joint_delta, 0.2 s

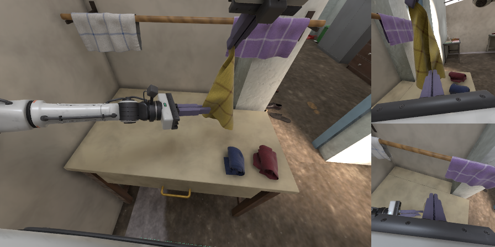R joints 101 28 -65 96 72 -94 -126, 574 -79 1220, 60 17 -78, 20 -98 -6, 2. L joints 79 45 -103 103 26 10 48, 524 -29 1016, 35 -91 -21, -93 -36 -1, 2. Torso joints 394. Base. Head 6 49. Camera 148 8 1361, 66 7 -75, 10 -100 0

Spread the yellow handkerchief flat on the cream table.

R492501508508495493586498 L359530661585492345441498 B500500500
